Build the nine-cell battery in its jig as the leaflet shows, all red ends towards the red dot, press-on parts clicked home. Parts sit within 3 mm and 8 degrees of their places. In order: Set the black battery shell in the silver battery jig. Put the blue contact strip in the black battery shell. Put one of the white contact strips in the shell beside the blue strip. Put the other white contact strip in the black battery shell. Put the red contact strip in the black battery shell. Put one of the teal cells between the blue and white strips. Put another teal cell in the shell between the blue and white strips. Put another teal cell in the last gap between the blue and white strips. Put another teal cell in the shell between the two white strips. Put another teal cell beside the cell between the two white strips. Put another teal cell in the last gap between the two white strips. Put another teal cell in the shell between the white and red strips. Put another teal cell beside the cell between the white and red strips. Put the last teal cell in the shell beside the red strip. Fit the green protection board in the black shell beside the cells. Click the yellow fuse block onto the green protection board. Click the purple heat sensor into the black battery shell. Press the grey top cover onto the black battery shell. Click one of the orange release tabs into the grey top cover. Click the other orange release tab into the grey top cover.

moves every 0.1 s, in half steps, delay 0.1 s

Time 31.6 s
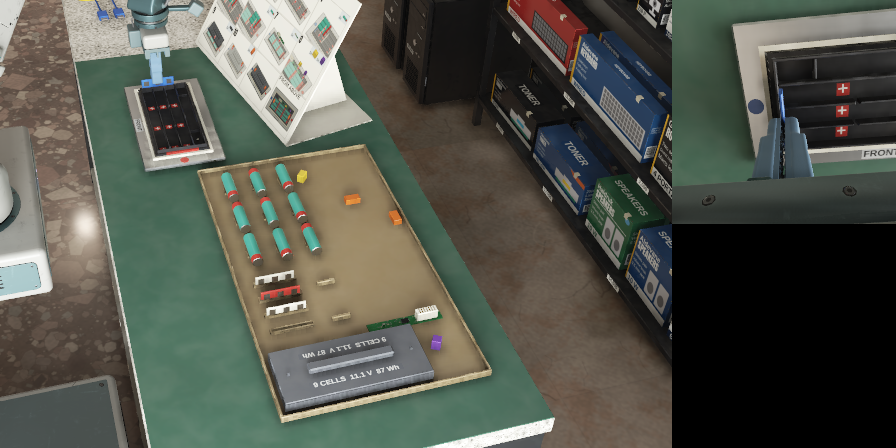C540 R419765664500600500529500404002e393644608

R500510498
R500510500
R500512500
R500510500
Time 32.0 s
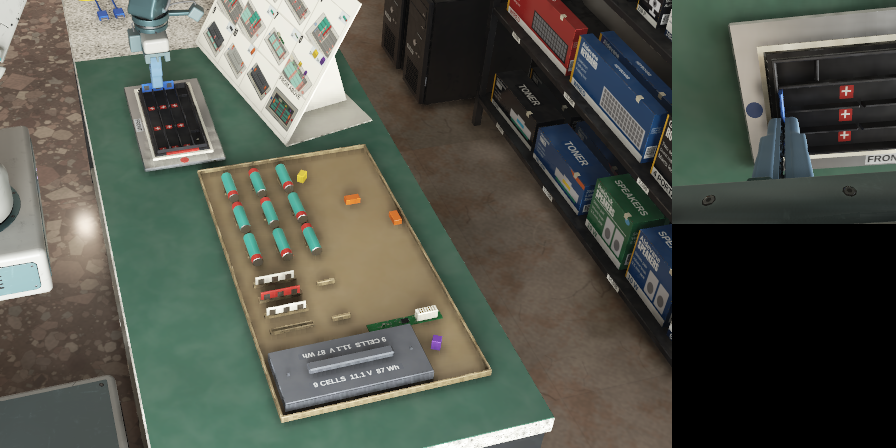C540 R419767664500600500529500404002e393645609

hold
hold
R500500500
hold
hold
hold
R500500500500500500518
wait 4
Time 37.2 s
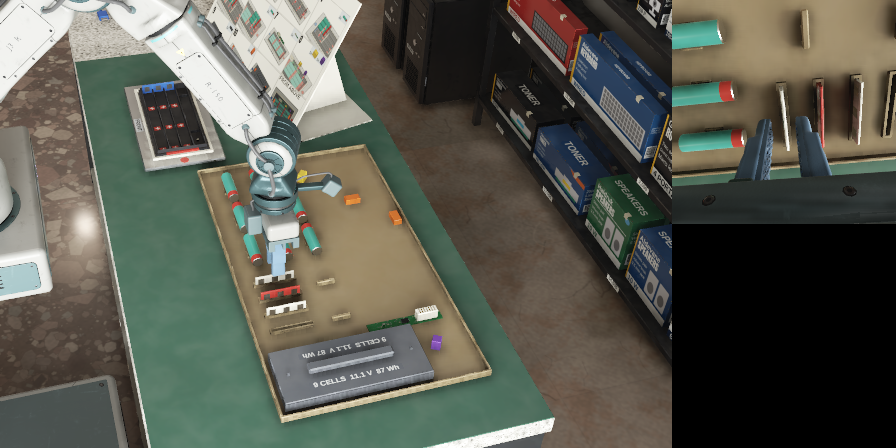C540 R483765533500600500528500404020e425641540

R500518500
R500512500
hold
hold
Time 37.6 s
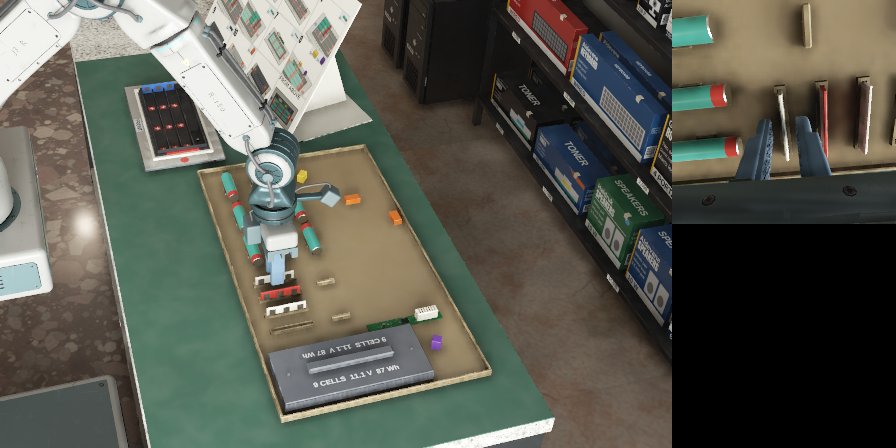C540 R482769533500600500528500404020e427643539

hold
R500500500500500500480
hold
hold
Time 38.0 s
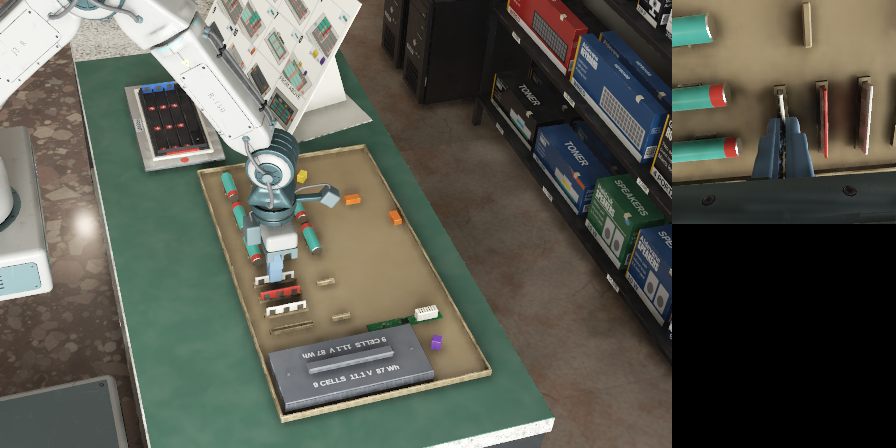C540 R482769533500600500528500404002e427643539

hold
R498490500
R498470502
R490454520
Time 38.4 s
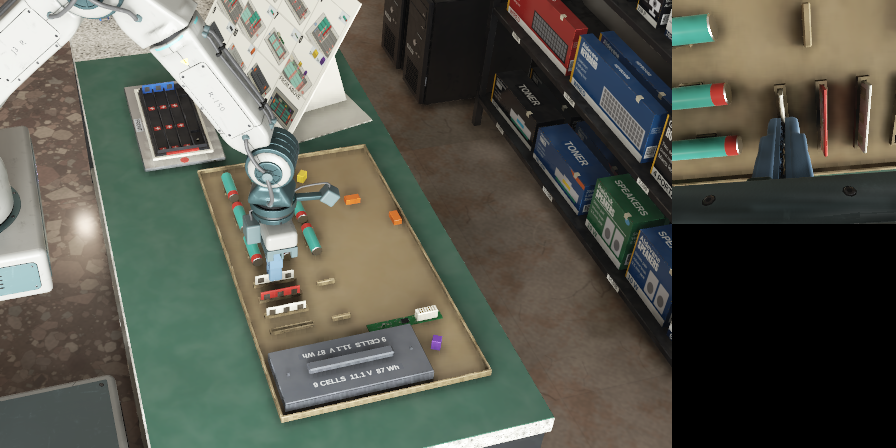C540 R482768533500600500528500404002e426642539

R473452552
R460464579
R455478592
R453490595
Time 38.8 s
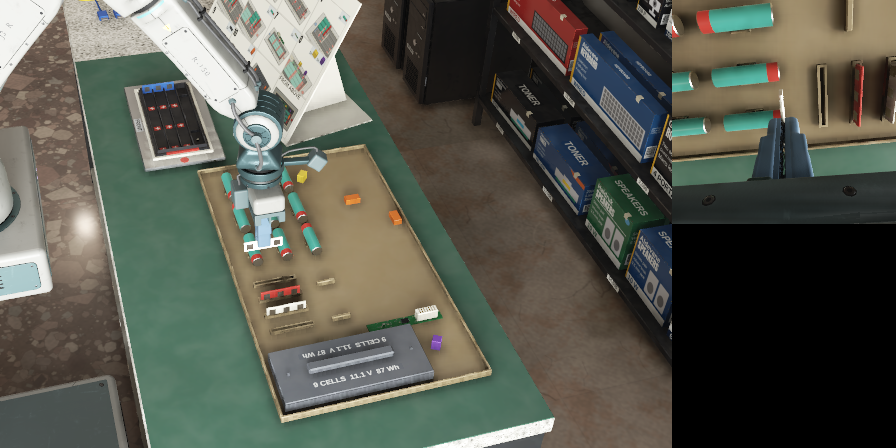C540 R475759547500600500528499404002e417634547

R451494597
R449496597
R451498597
R451500597
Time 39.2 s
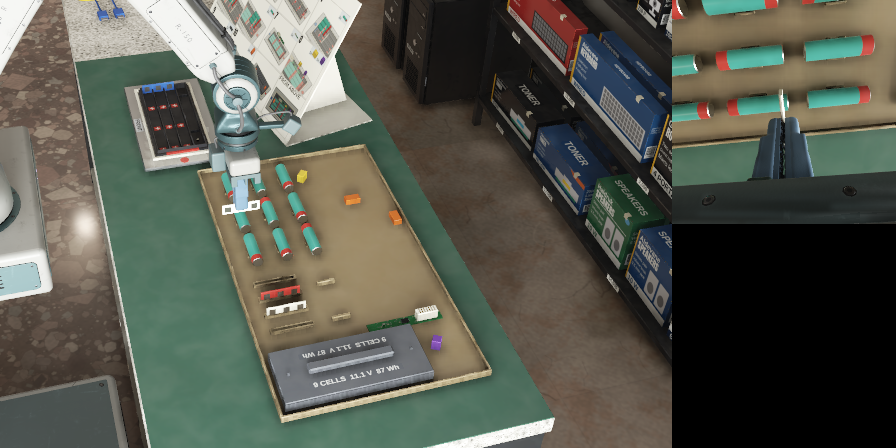C540 R466758565500600499528499404002e412631555

R451500597
R451500597
R451500595
R451500595
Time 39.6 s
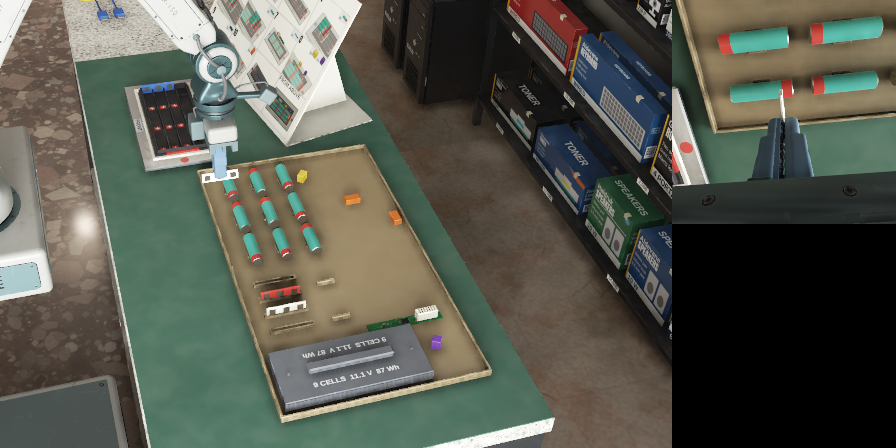C540 R456758586500600499528499404002e407629565

R451500597502500502500
R451500597
R451500597
R451500597
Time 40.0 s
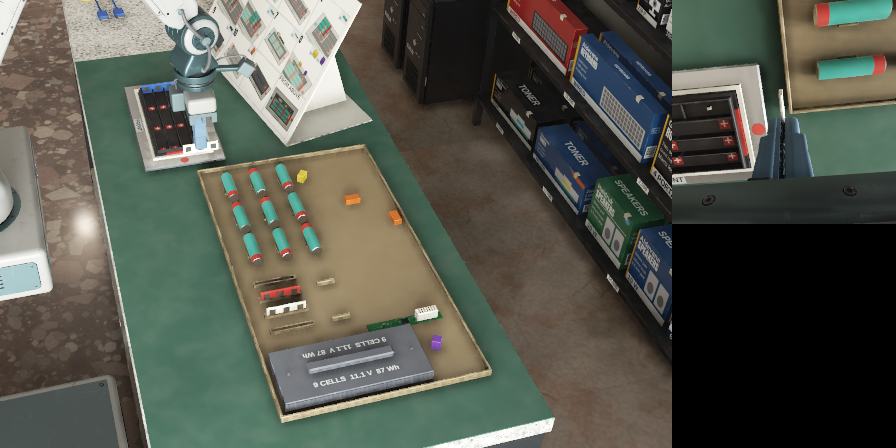C540 R445758606500600500528500404002e403629574

R449500597
R449500595
R451502595
R451504595
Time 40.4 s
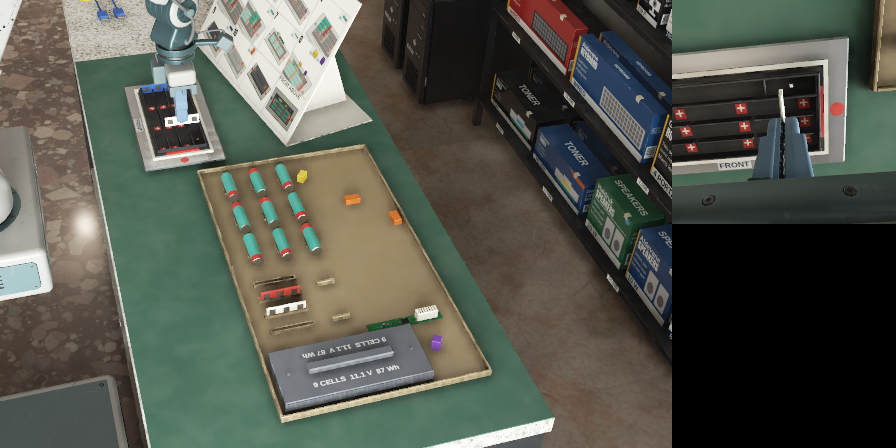C540 R434758629500600500528500404002e397632587

R451508593
R458514579
R470518557
R484516532
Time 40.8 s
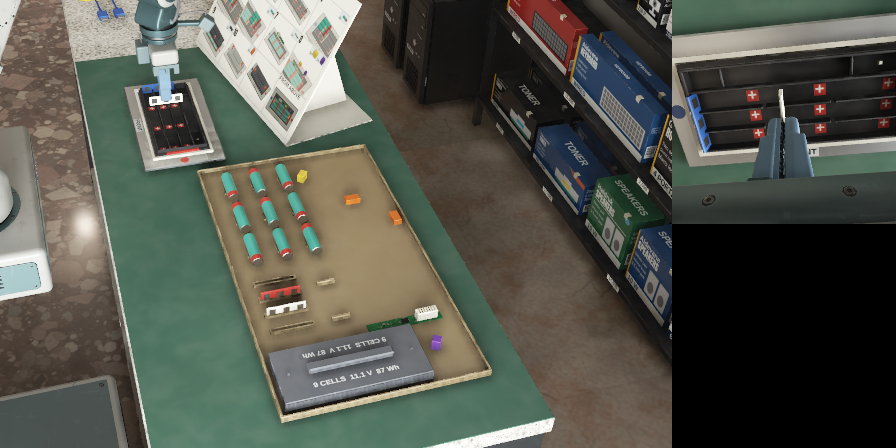C540 R426761644500600499528499404002e395635595

R494508513
hold
hold
hold
hold
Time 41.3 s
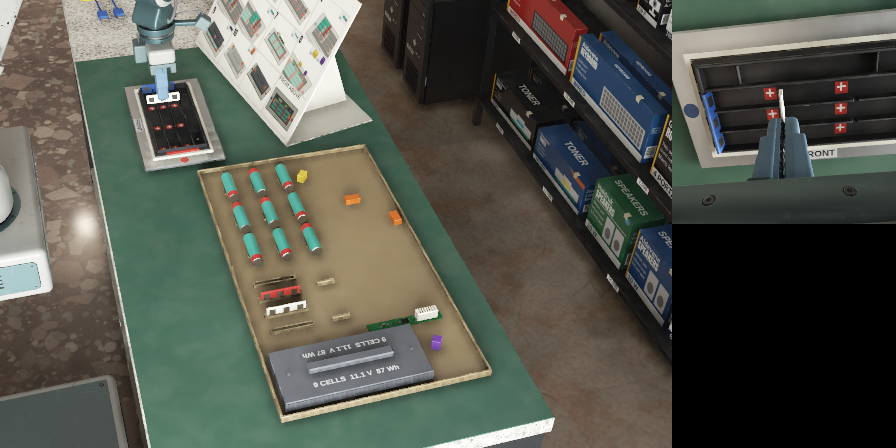C540 R424762647500600500528500404002e395637598

hold
R500504498500498500500
R500508498
R500510500
R500510500
R500512500
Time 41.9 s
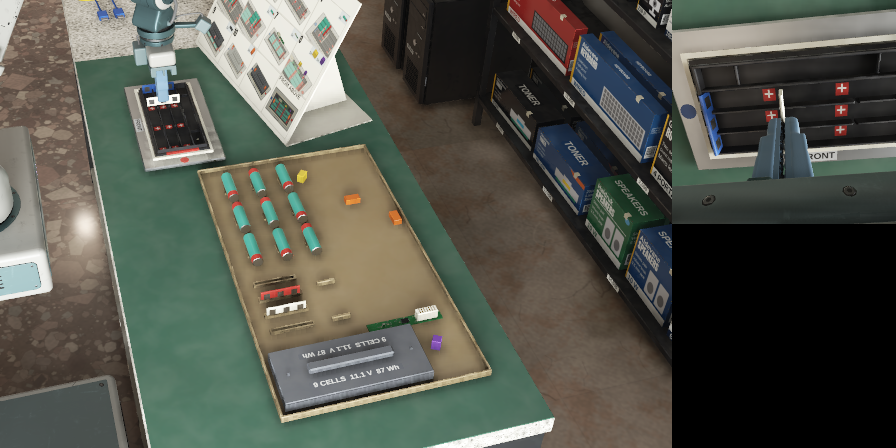C540 R424764647500600500529500404002e395638598

R500512498
R500510498
R500512498
R500512500
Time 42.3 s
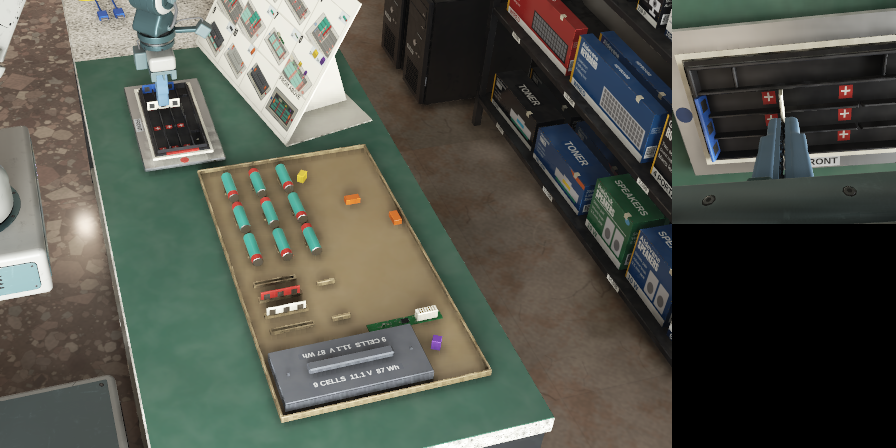C540 R424766647500600500529500404002e396639599

R500508500
hold
hold
R500500500
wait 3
R500500500500500500518
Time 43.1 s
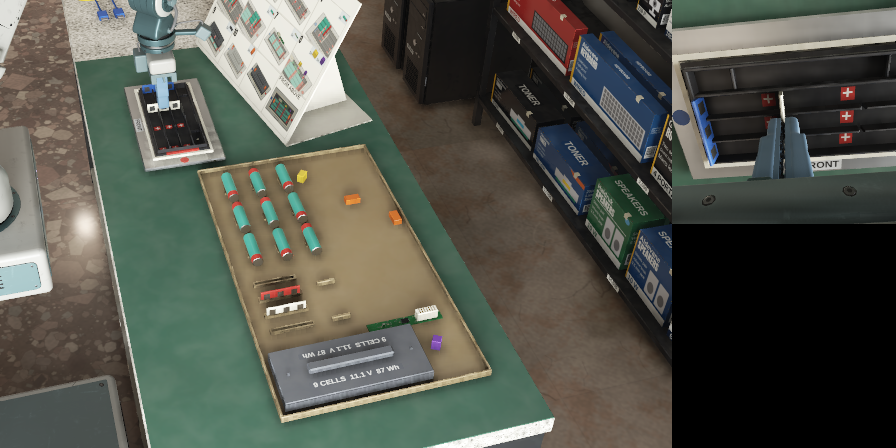C540 R424767647500600500529500404002e396639600

hold
hold
hold
R502496498
R505482493
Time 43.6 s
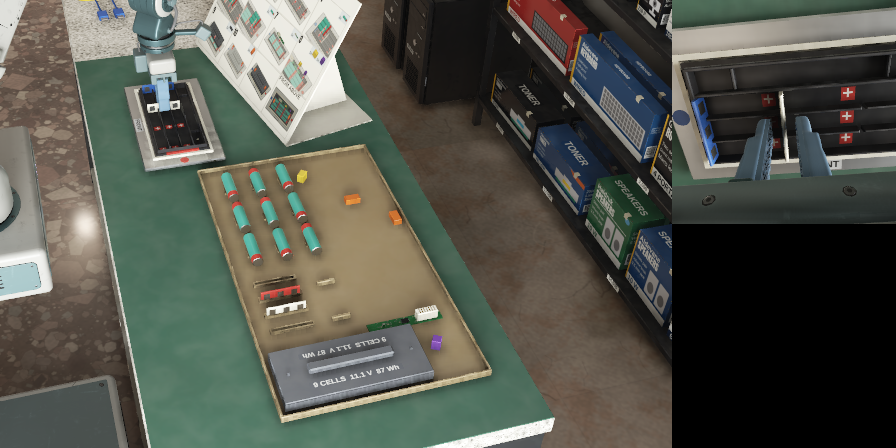C540 R424767647500600500529500404020e396639600

R508468480
R525466448
R540474419
R549486403
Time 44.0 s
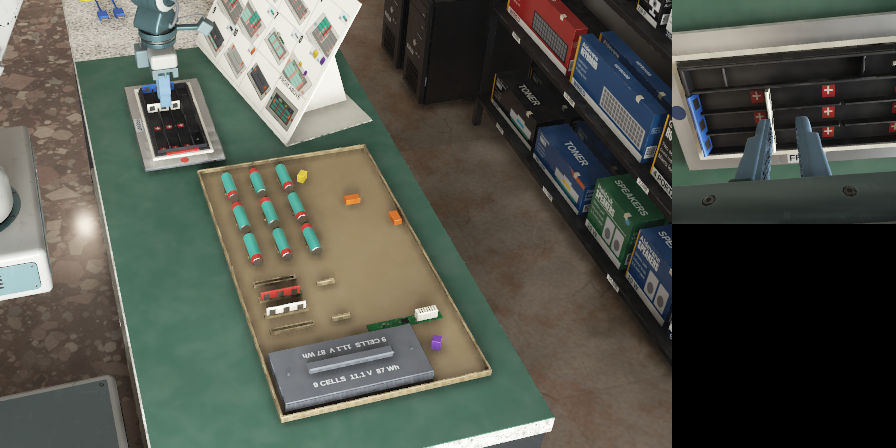C540 R427762642500600500529500404020e396636595

R548492401
R548496401
R548498399
R548500399
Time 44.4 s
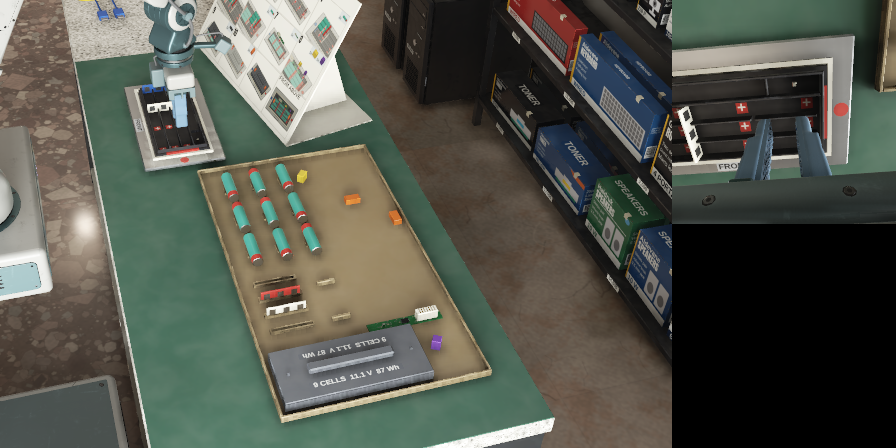C540 R437760621500600500529500404020e399631583

R548500401
R548500401498500498500
R550500401
R550500401
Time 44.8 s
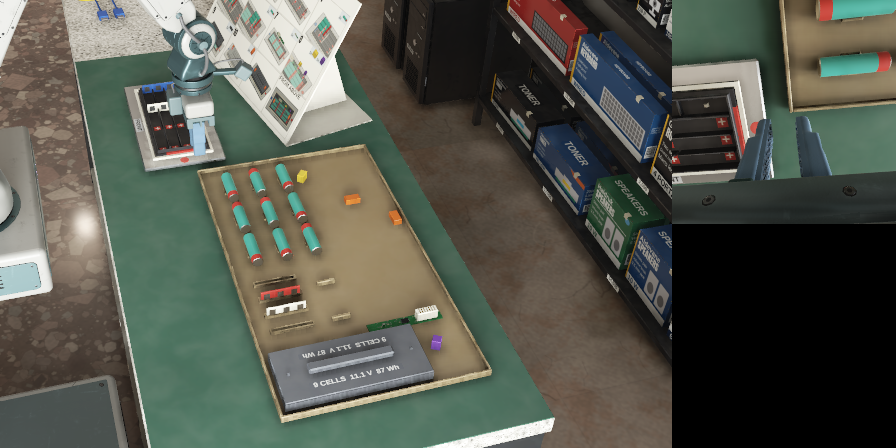C540 R448760598500600500529500404020e405629570

R550500401
R548500399
R548498399
R548498401
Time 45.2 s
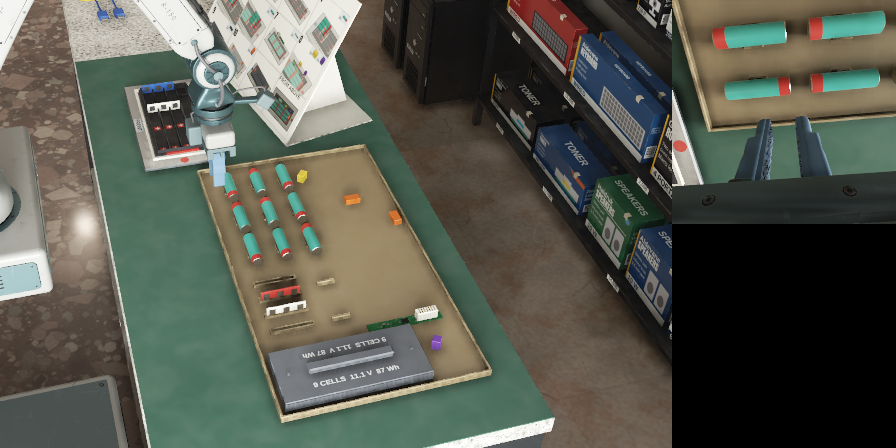C540 R458760577500600500529500404020e410630560

R548500401
R546502402
R548500399
R548500399
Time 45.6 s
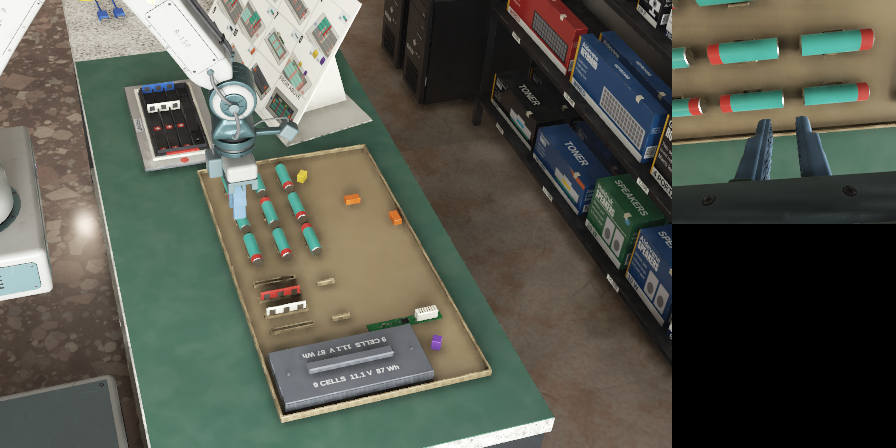C540 R468760556500600500529500404020e415632550

R548500399
R548500401
R546502402
R546504402
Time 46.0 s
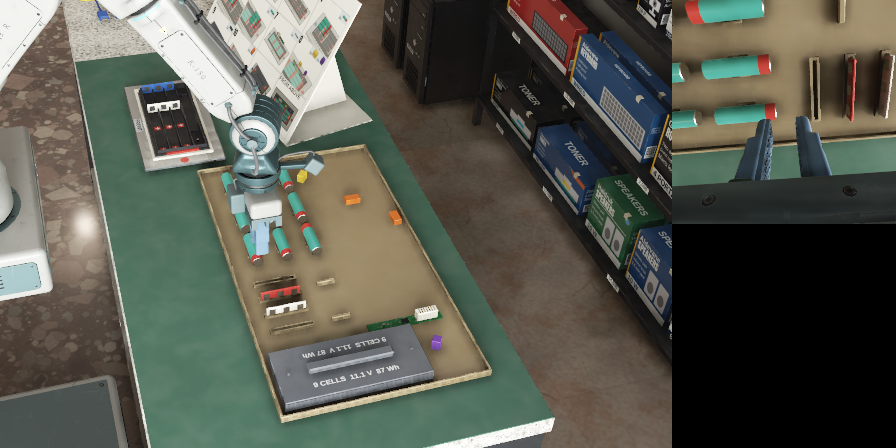C540 R479760535500600500529500404020e420637539

R544508408
R534514430
R522516455
R510510480
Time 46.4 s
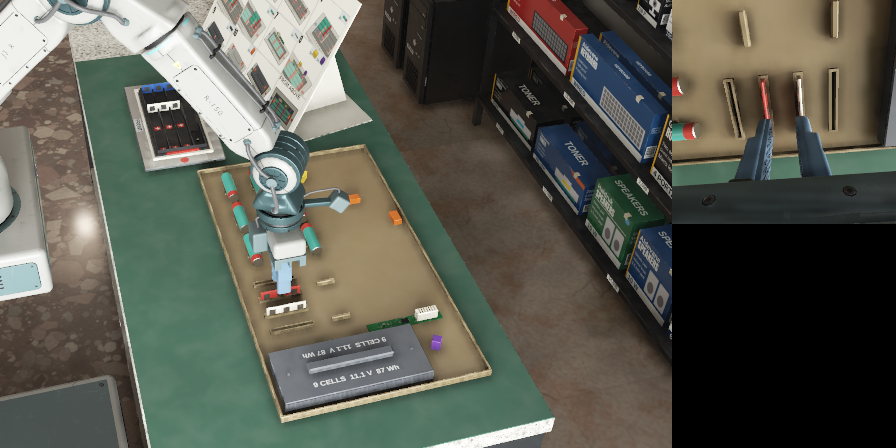C540 R487762518500600500529500404020e425643531

R503504493
hold
hold
R500510502
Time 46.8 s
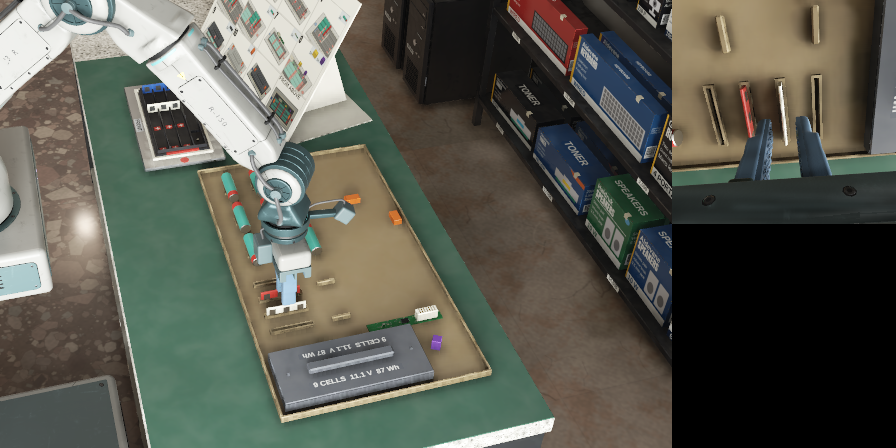C540 R488763516500600500529500404020e426643531

R500522502
R500528502
R500524500
R498518500
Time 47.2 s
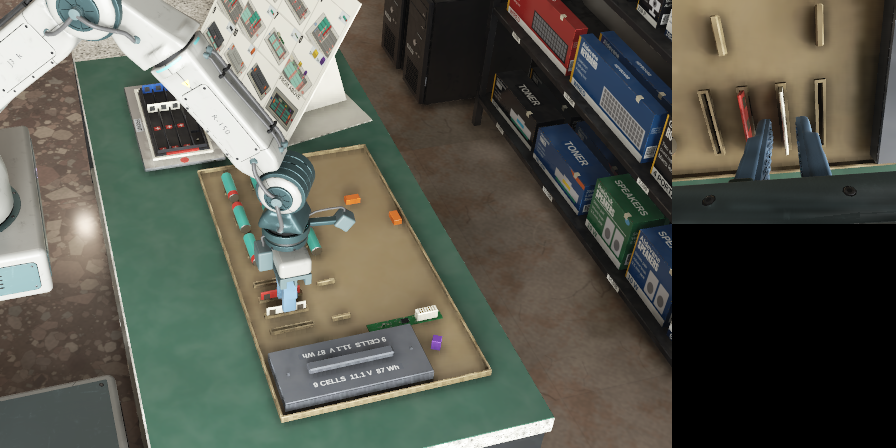C540 R488768516500600500529500404020e428646530

R498512500
R500504500
hold
hold
R500500500500500500480
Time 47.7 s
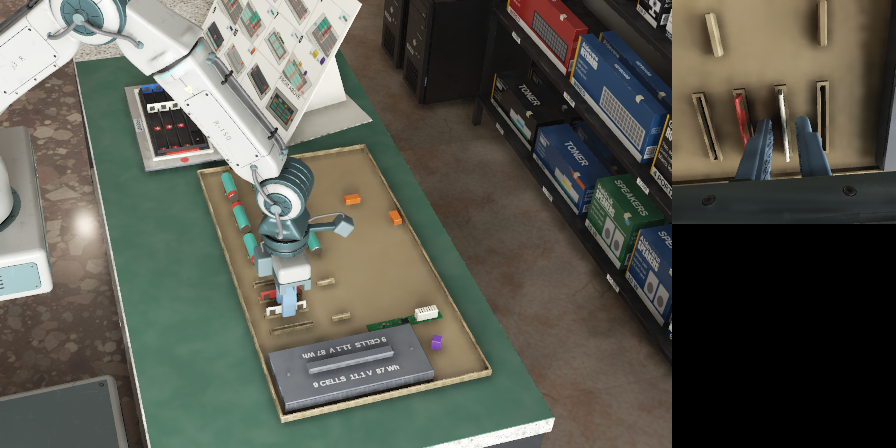C540 R488769516500600500529500404020e429646530

hold
hold
hold
R500488500
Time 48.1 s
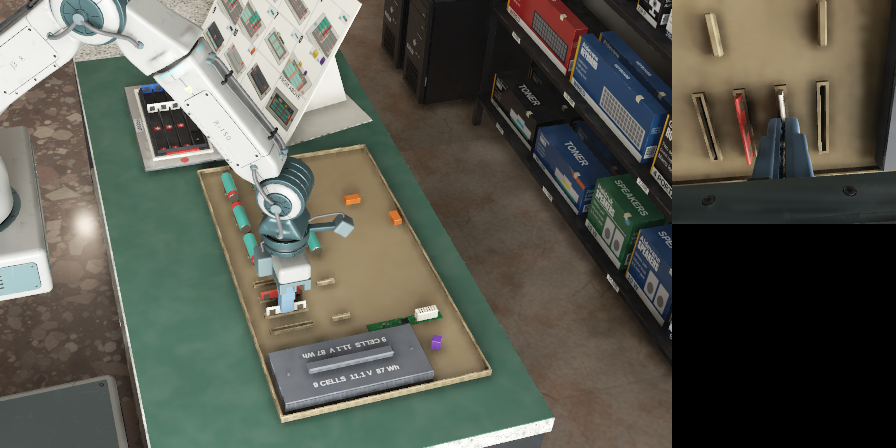C540 R488769516500600500529500404002e429647530

R498468502
R490456520
R473454552
R460464579
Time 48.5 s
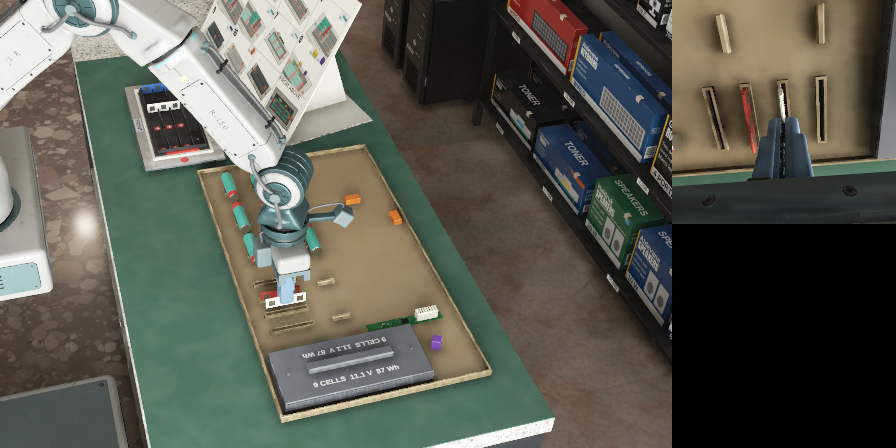C540 R487764518500600500529500404002e426643532

R455478592
R453490595
R451494595
R451496597
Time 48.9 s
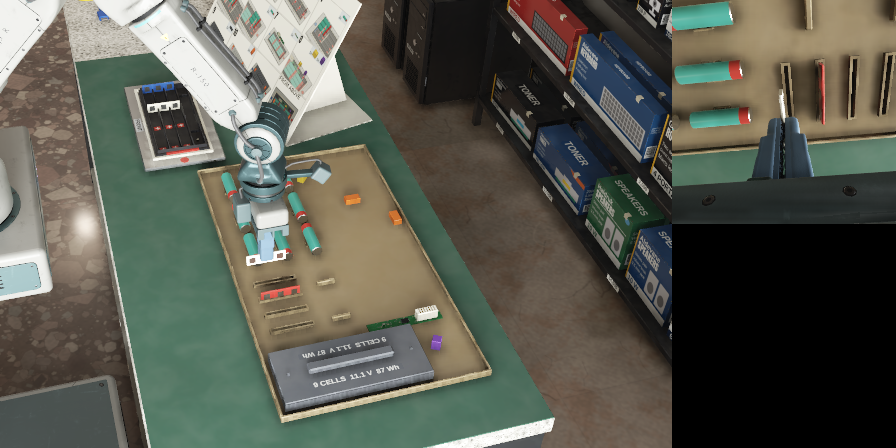C540 R477759538500600500529499404002e417634544

R451498597
R451500597
R451500595
R451500597
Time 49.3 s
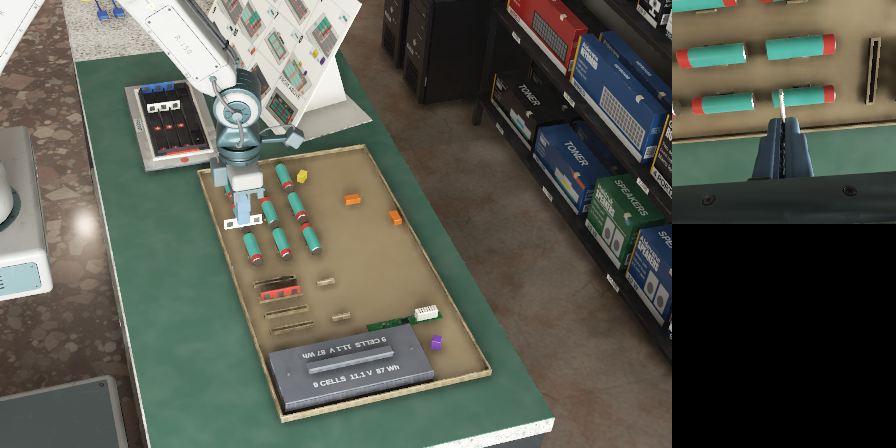C540 R466758559500600499529499404002e411630554

R449500597
R449500597
R451500595502500502500
R451500595
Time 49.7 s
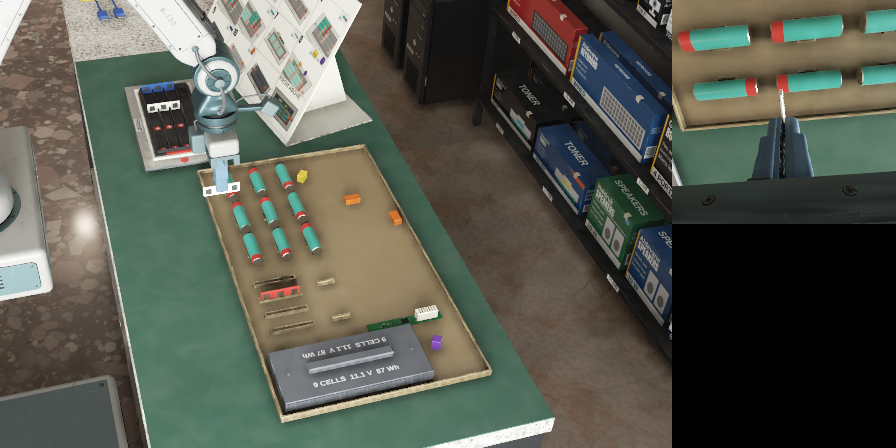C540 R457758577500600499529499404002e407628561

R451500597
R449500597
R449500597
R451500597
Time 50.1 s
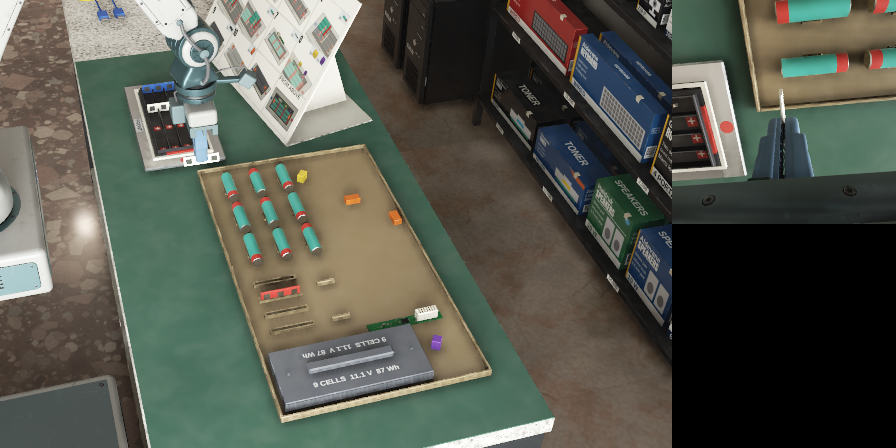C540 R445758599500600500529500404002e401628573

R451502597
R451506595
R451508593
R459512581
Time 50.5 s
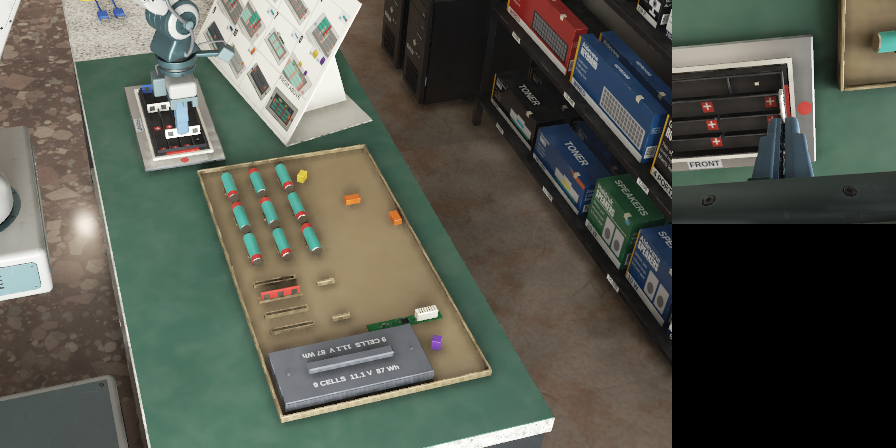C540 R436759617500600500529500404002e398630581

R470518557
R484516532
R494508511
hold
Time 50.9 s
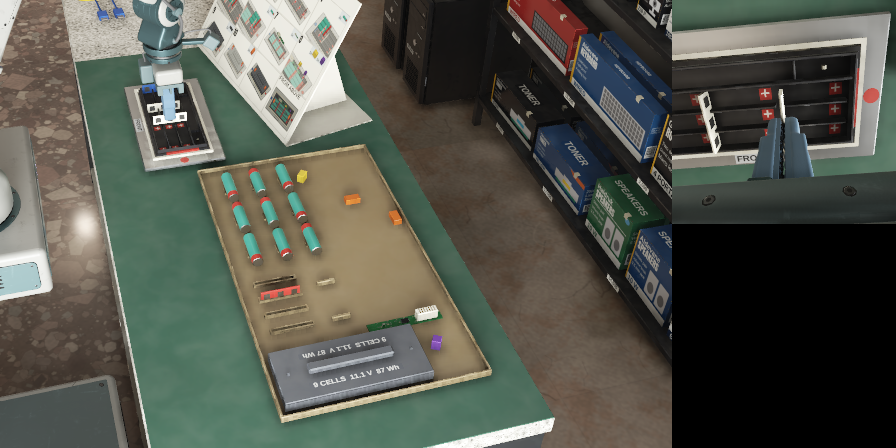C540 R429762630500600500529500404002e397633589

hold
hold
hold
R498502500
R498506502
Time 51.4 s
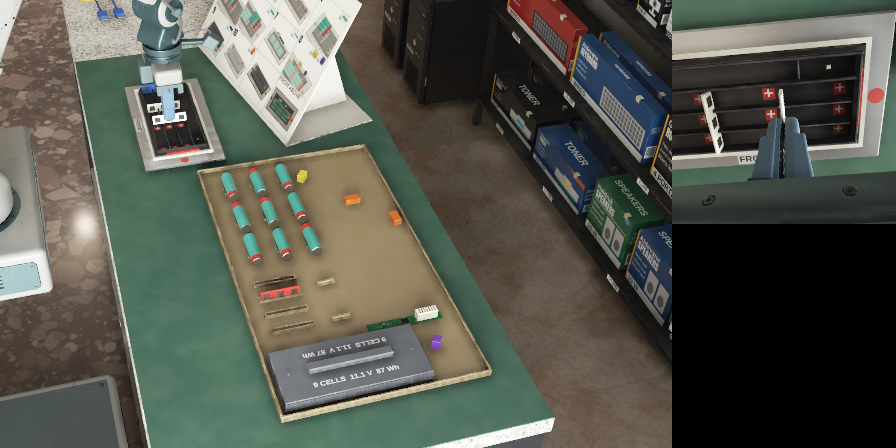C540 R429762630500600500529500404002e397633589

R498508502
R498510500
R500512498
R500512498
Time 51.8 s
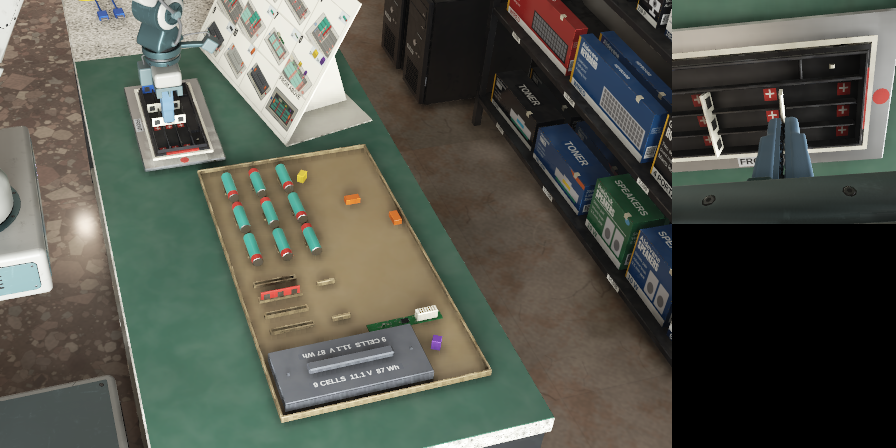C540 R429764631500600500529500404002e398634590

R500512500
R500510500
R500512500
R500510500
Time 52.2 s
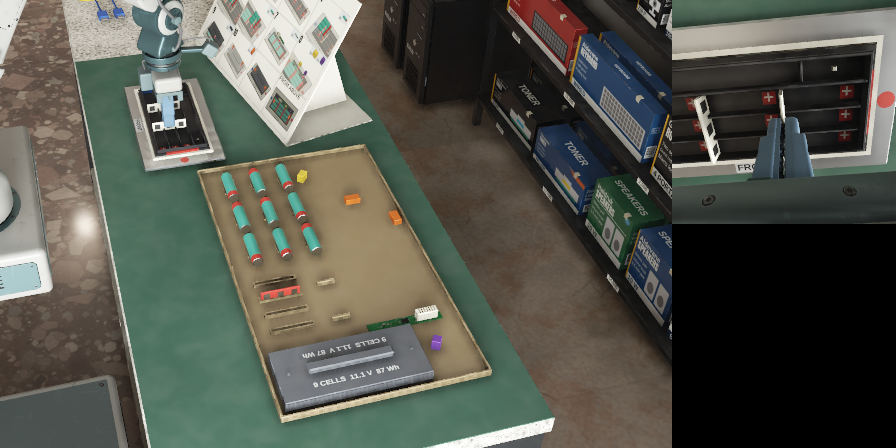C540 R429767631500600500529500404002e399635592

R500506500
hold
hold
R500500500
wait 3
R500500500500500500518
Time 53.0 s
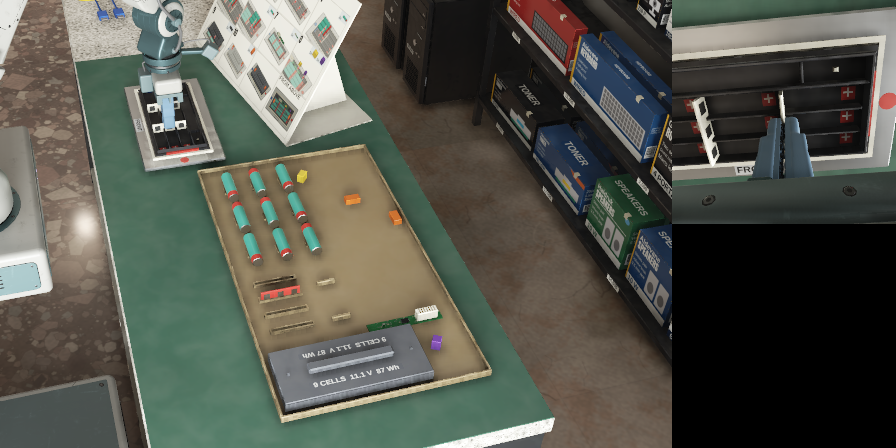C540 R429767631500600500529500404002e399635592

hold
hold
hold
R502498498
R503484493
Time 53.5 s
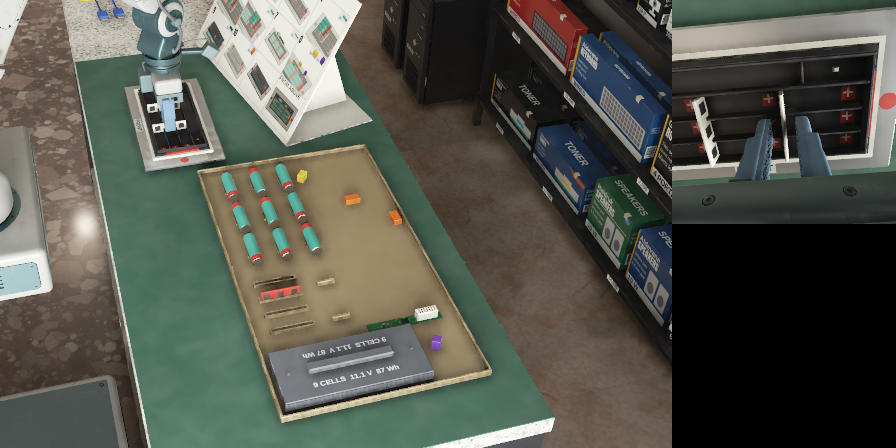C540 R429767631500600500529500404020e399635592

R509468484
R524466455
R541474425
R549484407
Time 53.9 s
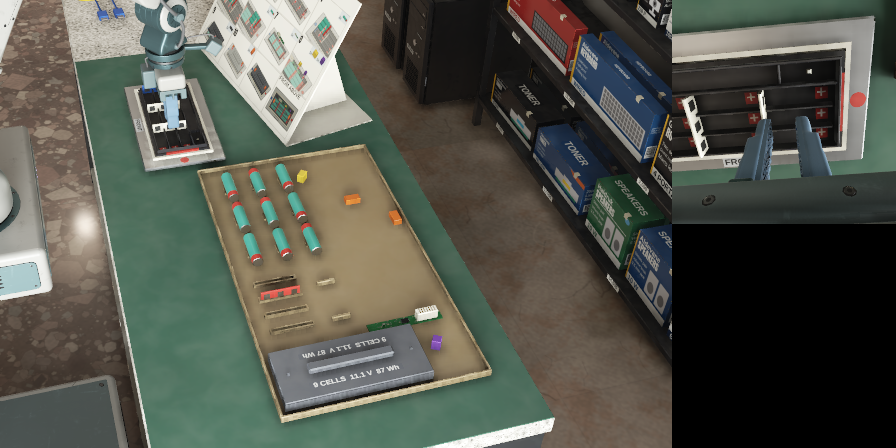C540 R432762624500600500529500404020e398632587

R551490403
R551496405498498500500
R553498404
R553500404
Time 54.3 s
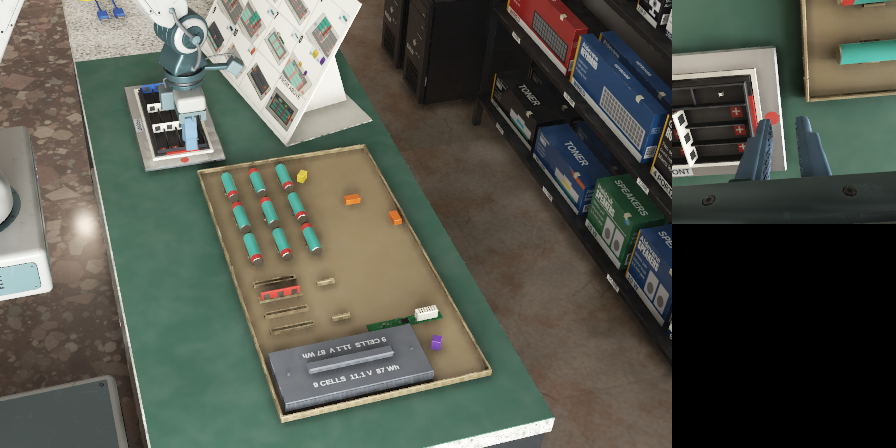C540 R443760604500600500530500405020e402629576

R551500403
R551500403
R551500403
R551500403
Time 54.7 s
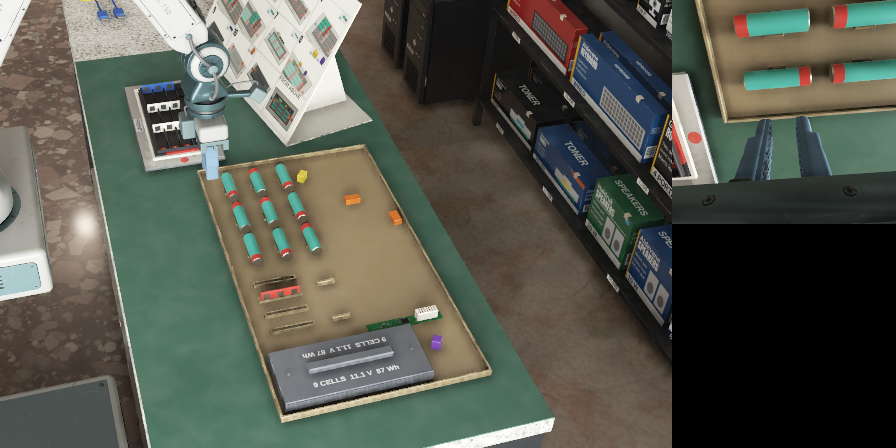C540 R455760581499600500530500405020e408629563

R551500405
R551500405
R551500405
R551500403
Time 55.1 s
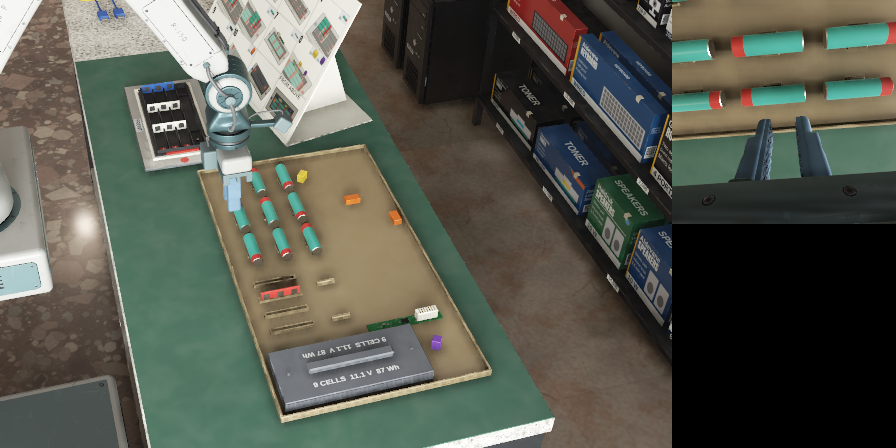C540 R466760561499600500530500405020e413631553

R551500403
R551500403
R551500405
R551504405
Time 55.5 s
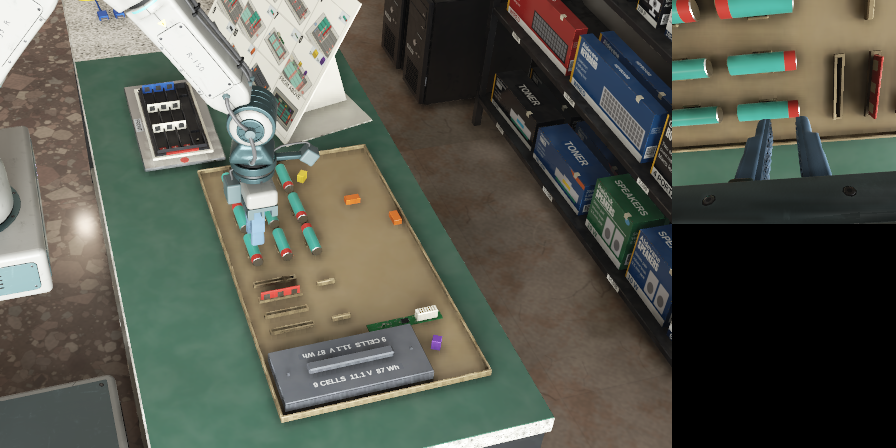C540 R475760543499600500530500405020e417634546

R548508409
R537514430
R524516455
R510512480
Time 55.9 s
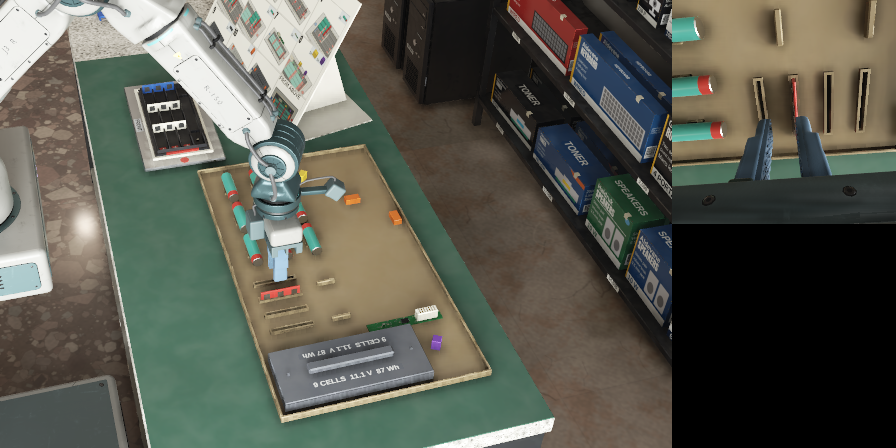C540 R484762526499600500530501405020e423640537

R503504493
hold
hold
R498510500
R498522498
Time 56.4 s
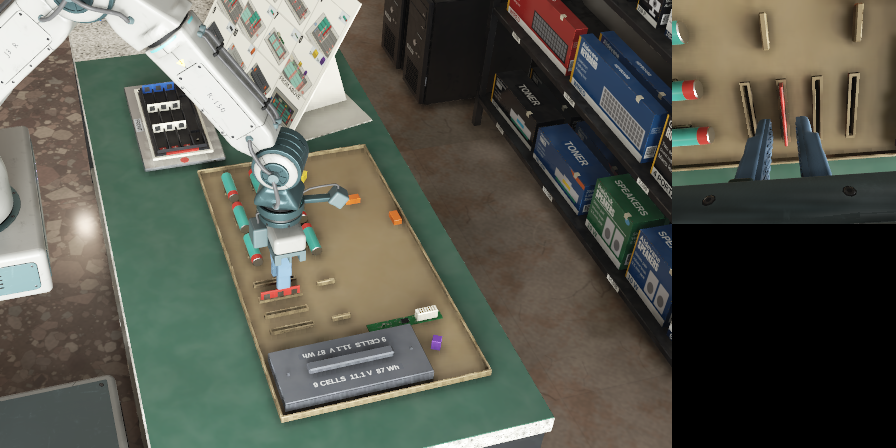C540 R485763525500600500530500405020e425642535

R498528498
R498524498
R498518500
R500512500
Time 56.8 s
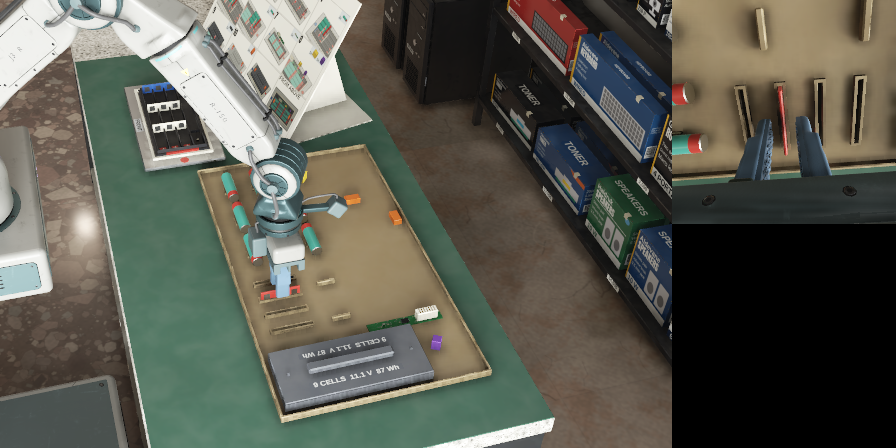C540 R485768524500600500530500405020e427644535

hold
hold
hold
R500500500500500500480
hold
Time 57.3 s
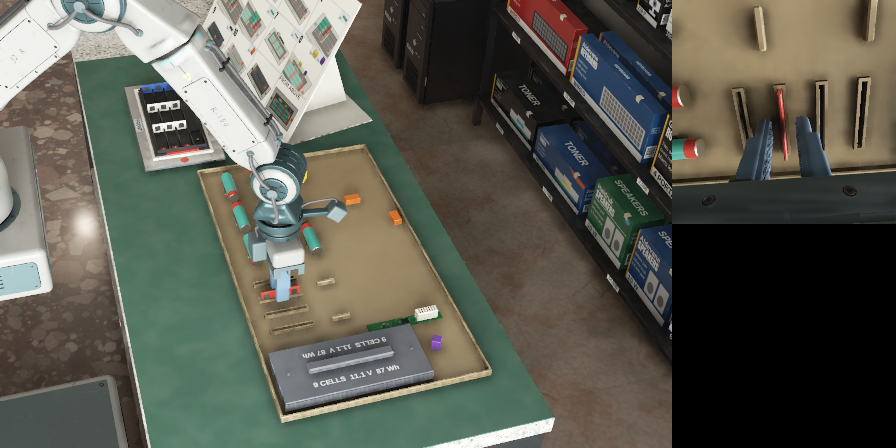C540 R485769524500600500530500405020e428644534

hold
hold
R500490500
R498470500
